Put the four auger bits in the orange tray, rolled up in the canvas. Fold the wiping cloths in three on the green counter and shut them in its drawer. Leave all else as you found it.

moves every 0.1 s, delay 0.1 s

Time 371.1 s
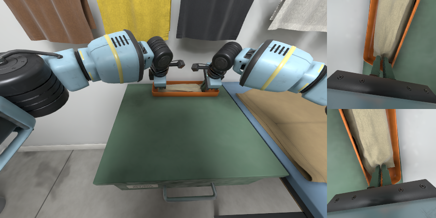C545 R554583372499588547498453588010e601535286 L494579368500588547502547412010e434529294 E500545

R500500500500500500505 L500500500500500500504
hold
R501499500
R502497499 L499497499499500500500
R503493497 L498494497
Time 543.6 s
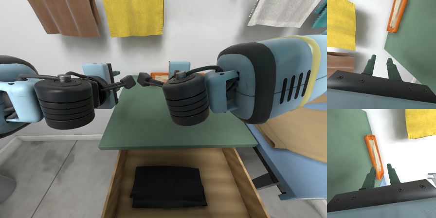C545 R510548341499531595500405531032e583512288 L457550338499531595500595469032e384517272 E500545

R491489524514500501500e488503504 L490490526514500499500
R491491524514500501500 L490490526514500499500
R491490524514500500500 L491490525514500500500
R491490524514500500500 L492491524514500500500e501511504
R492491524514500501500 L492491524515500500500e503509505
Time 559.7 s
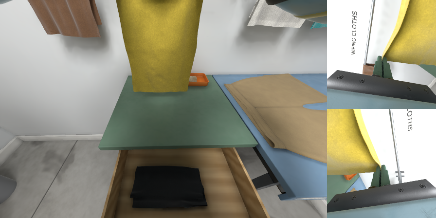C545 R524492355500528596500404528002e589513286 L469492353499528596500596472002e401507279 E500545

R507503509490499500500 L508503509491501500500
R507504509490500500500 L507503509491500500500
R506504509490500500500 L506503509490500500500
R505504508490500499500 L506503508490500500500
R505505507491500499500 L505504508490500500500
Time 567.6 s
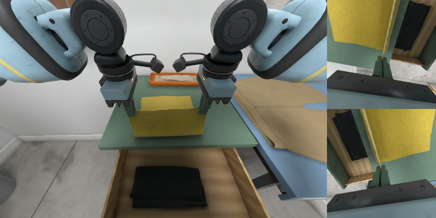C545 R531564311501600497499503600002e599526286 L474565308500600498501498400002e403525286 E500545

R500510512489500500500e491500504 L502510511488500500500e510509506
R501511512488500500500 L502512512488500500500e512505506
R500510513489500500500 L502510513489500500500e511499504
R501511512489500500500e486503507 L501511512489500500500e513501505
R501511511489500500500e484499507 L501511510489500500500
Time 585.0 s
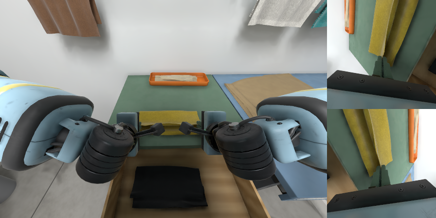C545 R534583312499568574499426568002e606521281 L475583311500567574500574433002e405518285 E500545

hold
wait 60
R500500499 L500500499499499501500
R500499497499501499500 L500500497498499501500
R500499497498501499500 L500500497498499501500
R500499498498500500510 L499500498498500500510
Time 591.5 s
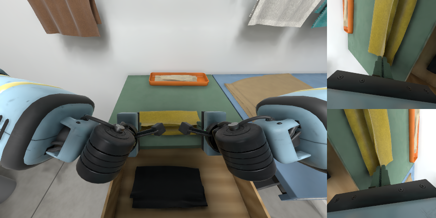C545 R534582312500568573499427568002e605520281 L475583310499568573500573432002e405518285 E500545

R500500499499500500507 L500500499498500500507
R500500499499500500511 L500499499499500500505
L500499499499500500500
R500499499498500500500e499496499 L500499499499500500508
R500498497497500500500e499494498 L501498497497500500500
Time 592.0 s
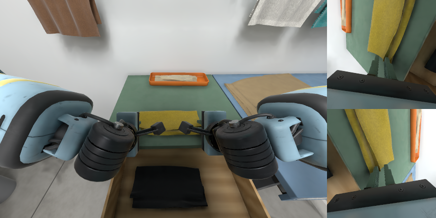C545 R534582311500570571499429570016e606520281 L475583309499571571500571429017e405517285 E500545

R500497495496500500500 L501497495495500500500
R500496493495500500500 L500496493494500500500
R500493492494500500500 L500493492495500500500
R500493492494500500503 L499493493495500500500
R500492495494500500500 L500492495494500500500
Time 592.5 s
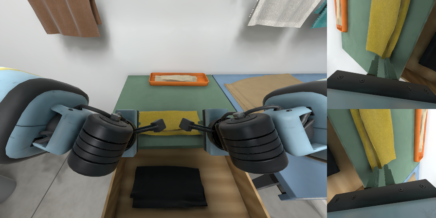C545 R534580308500577564500436577019e607516279 L475580306499577564500564423017e403515283 E500545

R500491499492500499500 L500491499492500500500
R498490503489500499496 L501490502489500500497
R496489506487500500500 L503489505487500500500
R494487509487500500500 L504487508488500500500e500491496
R492486512487500500500 L504485511488500500500e502494498
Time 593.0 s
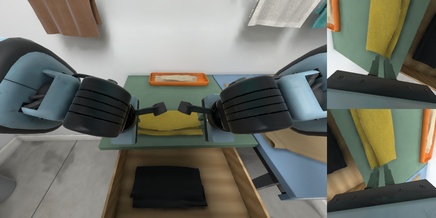C545 R533575309500587550499450587015e607514277 L476575307499587549500549413014e401513282 E500545

R491486512488500500500 L504485512488500500500e503497500
R495491508493500500500 L503491508e503499501
L501497503498500500500e501499500
hold
R500500500 L500500500
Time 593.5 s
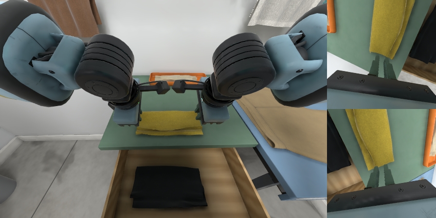C545 R530570313500593538499462593015e604511278 L477570311499593537501537407014e402511281 E500545

R500501502499500500500 L500501501499500500500
R502507506495500500500 L499507506495500500500
R504514511490500500500e499507504 L498514510490500499500
R505518512488501500500 L498517511488500499500
R504516511487500500500 L498516510488500500500
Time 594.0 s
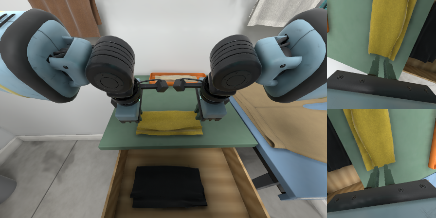C545 R532575317500596527500473596015e603514280 L477575314500597526501526403014e402515283 E500545

R503514507487500500500 L499515507488500500500
R502513505488500500500 L500513505488500500500
R501513503491500500500 L500513503491500500500
R501512502494500500500 L500513502494500500500
R501511500496500500500 L500512501496500500500
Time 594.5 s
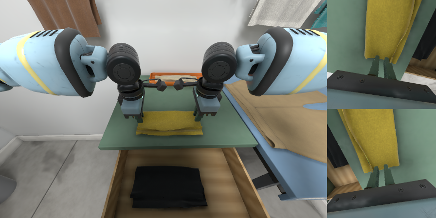C545 R533582320500600508500492600015e601519283 L476582316500600508501508400014e404520285 E500545

R500511500496500500500 L500510500496500500500
R500508501495500500500 L500508500495500500500
R500505500495500500500 L500506500495500500500
R500503497 L500504498e500500500
R500502494 L500501495e499498499
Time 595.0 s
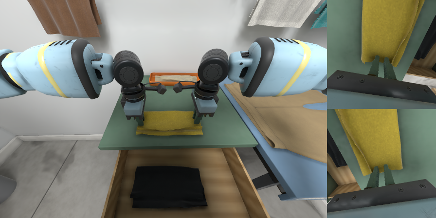C545 R533586320500600500500500600015e600523285 L476587316500600500501500400014e405524287 E500545

R500501490e503497498 L500500490e497496497
R500500488e504495497 L500501488e496498497
R500499487 L500500487
R501501487 L500501486
R501501489 L500500489
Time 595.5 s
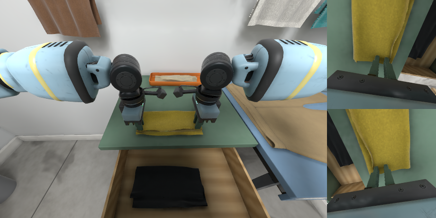C545 R533586313500600500500500600015e602522283 L476587310500600500501500400014e404523286 E500545

R500500492 L500499493
R500496496 L500496497
R500492500 L500492500
R499487502 L501487501
R498485502 L501484502
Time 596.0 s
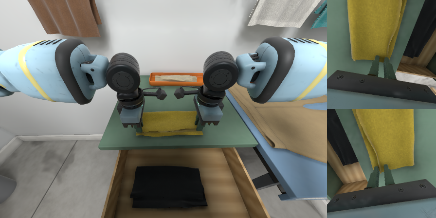C545 R533584311500600500500500600015e603521283 L476584308500600500501500400014e403522286 E500545

R499490501 L501489502
R500496501
hold
hold
R496498509 L502498510
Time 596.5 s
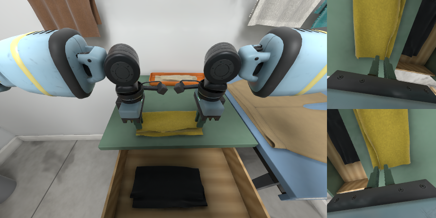C545 R532580312500600500500500600015e602519282 L477581309500600500501500400014e404520285 E500545

R493496519 L505495521
R492496523e484497507 L507495526e515498506
R493498523 L507497525e514499505
R493498522 L506498523e514500505
R493499522 L505499523
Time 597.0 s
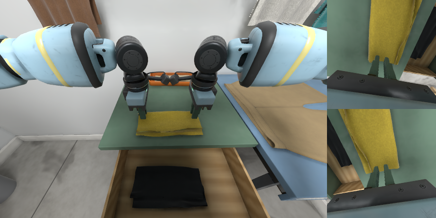C545 R529579322500600500500500600015e596519285 L480579320500600500501500400014e409520288 E500545

R493501523 L506501524
R494503524 L506502525
R494504525500500500500 L506504525
R494506524 L505506524
R495507519 L504507520
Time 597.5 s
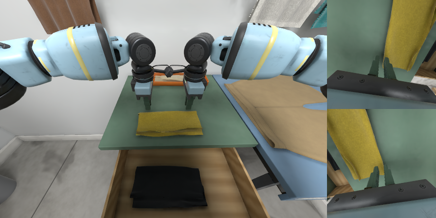C545 R526580335500600500500500600015e588521289 L483580333500600500501500400014e417523291 E500545

R496507514 L503507515
R498507509 L502507509
R499508505 L501508505e504500501
R499508503e497501502 L501508503
R499509502 L501509502
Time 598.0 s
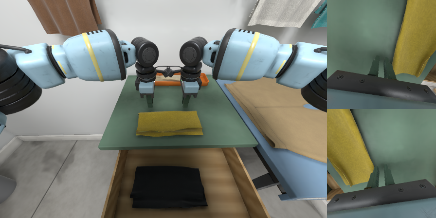C545 R525584341500600500500500600015e582525292 L484584339500600500501500400014e423525292 E500545

R500509501 L500510502
R500511500 L500511501
hold
R500502500 L500502500
hold
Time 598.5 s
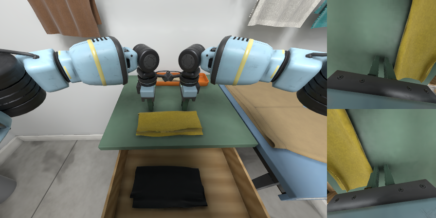C545 R525588341500600500500500600015e582526292 L484588340500600500501500400014e423528293 E500545

hold
R500500497 L500500496
R501500493 L500500492
R501499491 L500500490
R500499491 L500500489
R500499491 L500500490
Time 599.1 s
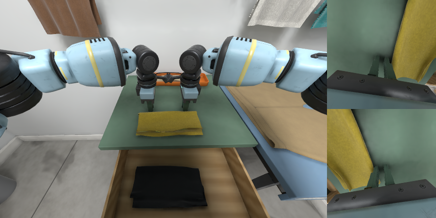C545 R525588338500600500500500600015e584526291 L484588336500600500501500400014e420527292 E500545

R500500490 L499500490
R501500490499499500500 L500500489
R501500490 L500500489
R500500490e505496498 L500500489
R500500490e505495496 L500500489
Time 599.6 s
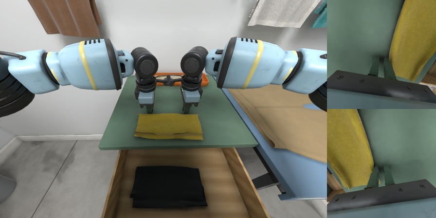C545 R525588333500600500499500600015e587526291 L484589331500600500501500400014e418527292 E500545

R500500490 L500499489
R501500490 L500500489
R500500490 L500500489
R500500489 L500500488
R500500489 L500499488
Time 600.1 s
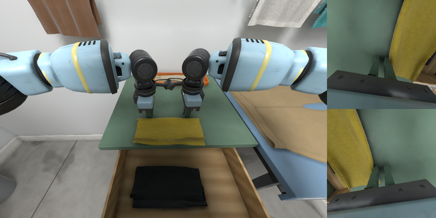C545 R525588327500600499499501600015e589524289 L484588325500600500501500400014e415526291 E500545

R501500489 L500500488
R501500489 L500500488e495496498
R500500489 L500500489e496495498
R500500493 L500500493
hold
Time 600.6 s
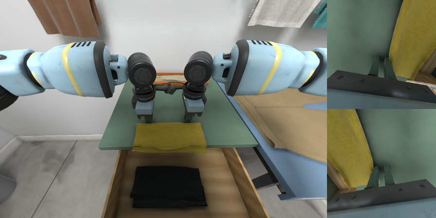C545 R525588322500600499499501600015e592524288 L484588319500600501501501400014e413525290 E500545

hold
hold
hold
hold
R500500495501500500500 L500500495
R500500490 L500500491499501500500
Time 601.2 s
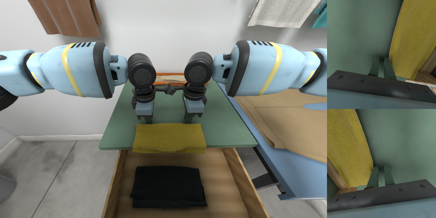C545 R525588321500600499499501600015e592524288 L484589318500600500501500400014e413525290 E500545

R500500490 L500500490
R500500492500501500500 L500500492
R500500495 L500500495
R500499497 L500499497
R500497499 L500497499
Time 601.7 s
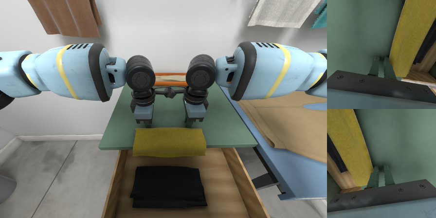C545 R525588317500600500500500600015e594523287 L484588314500600499500499400014e411525289 E500545

R501495501 L499495502
R501492503 L499492503
R502490503501500500500 L499490503
R502489501504500500500e502489496 L498489501503500500500
R503489498506500500500 L496489499507500500500
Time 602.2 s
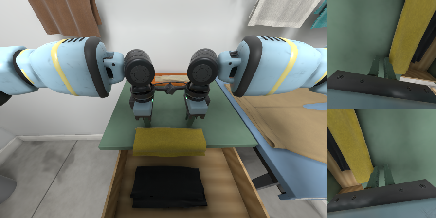C545 R526584318500600502500498600015e595520286 L483584315500600501500501400014e411523289 E500545

R504489496507500500500 L495488496508500500500e490486493
R504488494508500500500 L495487494508500500500
R505488493508500500500 L494488492508500500500
R506489492507500500500 L493489491507500500500
R503492494505500500500 L495493494504500500500
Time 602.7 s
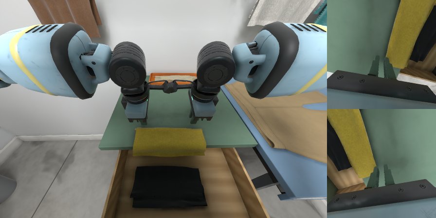C545 R528578314500599516500484599015e600515282 L480578311500599516500516401014e406517285 E500545

R501497498
hold
hold
hold
hold
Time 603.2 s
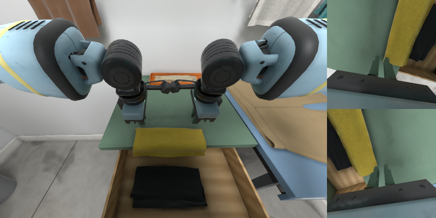C545 R528577314500598518500482598015e600515282 L480577311500599517500517401014e405516285 E500545

B499500500
B490498500
B476495500
L501498497 B462492500
B455490501
B459491501
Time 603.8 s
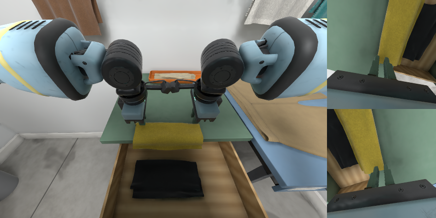C545 R528577314500598518500482598015e600515281 L480577311500599516500516401014e405516284 E500545

B472494500
B488498500
hold
hold
hold
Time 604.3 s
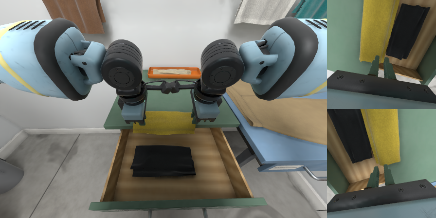C545 R528577314500598518500482598015e600515282 L480577311500599517500517401014e405516285 E500545

hold
hold
hold
R500500500501500500504 L499500500501500500505
R498500499505500500500 L496500499505499500500
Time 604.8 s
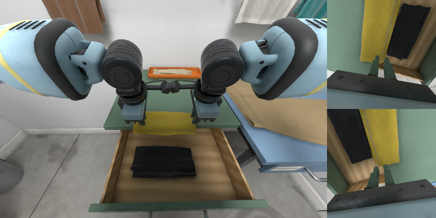C545 R528577314500598518500482598015e600515282 L480577311500599517500517401014e405516285 E500545

R497500499510501500505 L493500498510498500505
R496500498513501500500 L492500498513498500500
R497500498513501500506 L492500498513498500506
R497501498512501500500 L493501498513498500500
R498502498512501500505 L494501498513498501505
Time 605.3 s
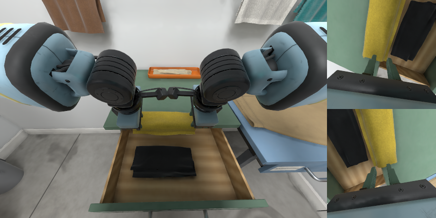C545 R527577313501593537501463593030e600513281 L476577310499593536503536407030e401514282 E500545

R498502498513501500500 L496501498513498501500
R499501498513501500505 L498501497513498500505
R500502498513502500500e494496502 L498503497513498501500e507495501
R500503498514502500505 L499504497514498502505
R500504498514501499500 L500505497514498501500
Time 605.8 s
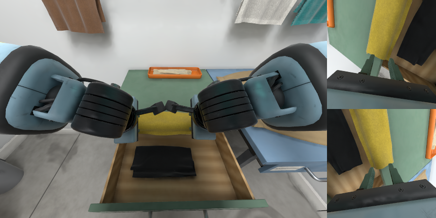C545 R526578312502583555503444583040e598512282 L474578309496583556505556417040e402513282 E500545

R500506497514502499506 L500506497513498501506
R500508497514502500500 L500508497513497501500
R500508497514502500505 L500508497514497501505
R500508497514501499500 L500509497514498501500
R500508497513501499500 L500509497513498502500
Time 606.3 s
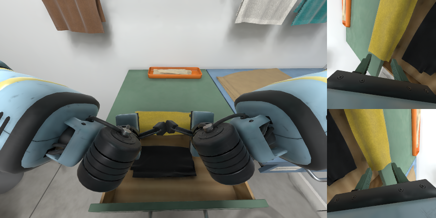C545 R526581311505566575505425566056e591515286 L474581307492566575507575435056e411515286 E500545

R500509497512501500500 L500509497512499502500e526508509
R500509497510500500505 L501509497510500501505
R500510497509500499500 L500509498509500501500
R499510497508500499500e480512507 L499510498508500501500
R499511498508500500500e481512507 L499511498508500501500
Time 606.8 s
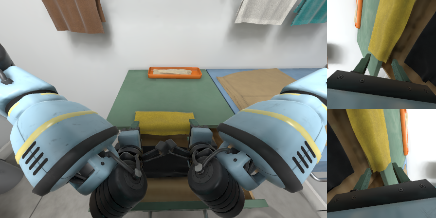C545 R526587309507547588503412547061e579522292 L475587306489547588505588453061e425522292 E500545

R500511498509499500505 L500511497509501501505
R500511497509499500500 L501512497509501501500e524513504
R500511497508499500500 L501512497508500501500e530502503
R500507498505500500500 L500508498e524496500
Le511496499
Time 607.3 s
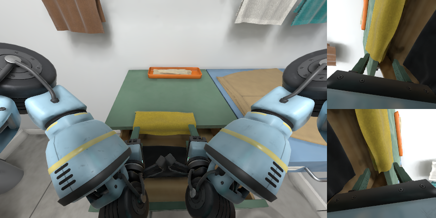C545 R526593308506533594502406533066e571530295 L475593304490533594503594467066e437526294 E500545

R500500500 L499500500500500500500
hold
hold
hold
hold
R500500502500500499511 L500500501500500500505
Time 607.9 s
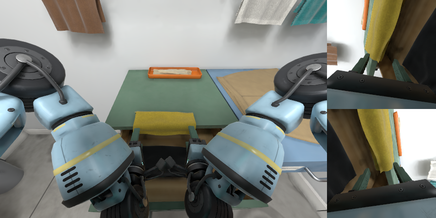C545 R526593307506532594503405532066e570530295 L474593304490533594503595468066e438525293 E500545

R500501504 L500500504
R500501505 L500499505500501500500
R500501505 L500499505
R500502506500499500500 L500500505500501500500
R500502506500499500511 L501500506500501500505
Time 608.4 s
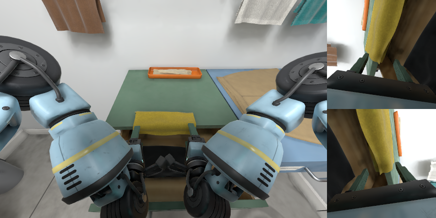C545 R526593310506532594502405532077e571530295 L474593306490533594503595467071e437524293 E500545

R500501506 L501499506
R500501505 L500499505500501500500
R500501505 L500500505
R500501506 L500500505500501499500
R500501506499499500500 L500500505
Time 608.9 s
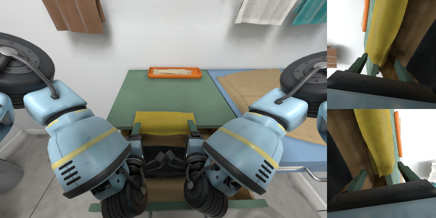C545 R526594313505532594502405532088e573529294 L475593310492533594503595468076e434522293 E500545

R500501506 L500500505500501500500
R500501506 L500500505
R500501505 L500500505500501500500
R500500505500499500500 L500500505
R500500506 L500500505500501500500
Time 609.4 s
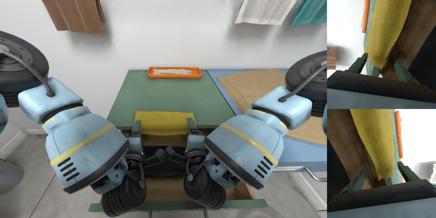C545 R526595316505533594501406533088e574528294 L475593312494533594503595467076e433521292 E500545

R500500506 L500500505
R500500506 L500500505500501500500
R499500506500499500503 L500500505
R499500506 L500500505500501500500
R500500505e499496499 L500500505e499494499
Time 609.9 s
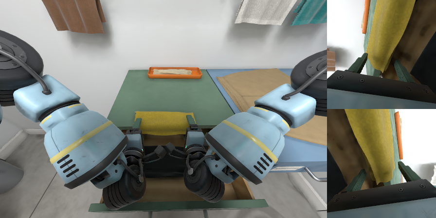C545 R526594319503533594501406533091e576527293 L475593315495533594502595467076e432520292 E500545

R500501505500499500500 L500500505500501500500
R500501506 L500499504
R500500506 L500500504500501500500
R500500506 L500500505
R500500506500499500500 L500500505500501500500
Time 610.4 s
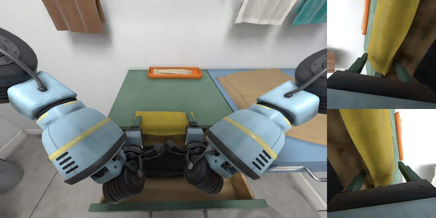C545 R526595323502533594500406533091e577525293 L474592318497532595501595468076e430518292 E500545

R500500506 L500500505500501500503
R500500505500499500500 L500500504500501500500
R500500505500499500500e505502500 L500500504500502500500e492500500
R500500506500498500497e507503499 L501500505500502500496e492502500
R500500504e508504499 L500499503e492505500
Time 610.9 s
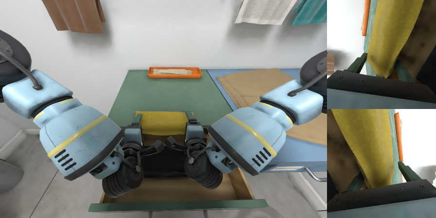C545 R526595325501533594500406533090e578525293 L474593320499533595501595467079e429518291 E500545

R500498501e507505499 L500498501500501500497e491505500
R499497499500500500500e504505500 L500497500e492502500
R500497500500500500495e502501499 L500497500500500500497
R501498499 L500498499
R501498497500500500496 L500498498500500500496
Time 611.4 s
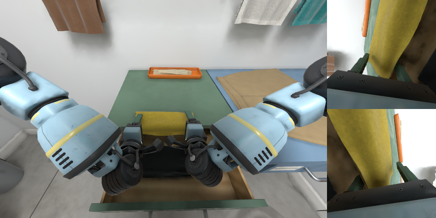C545 R526594326500533594499406533083e582527292 L475592320500533595500595467069e425520291 E500545

R500499495 L500499497
R500498494 L500499496
R500499494 L500499496
R500499494500500500497 L500499496500500500497
R500499494 L500499496
